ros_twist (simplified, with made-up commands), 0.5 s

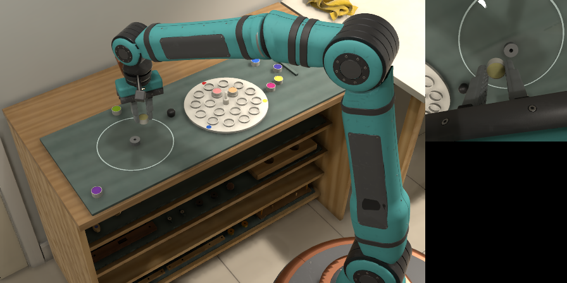R 572 430 101, -1 0 -100, 0 100 0, 25. Camera -590 687 1123, 68 -26 -69, -38 -93 -2

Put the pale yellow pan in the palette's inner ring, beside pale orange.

twist: {linear: {x: 0.031, y: -0.244, z: 0.000}, angular: {x: 0.00, y: 0.00, z: 0.00}}
gripper: {position: 0.015}
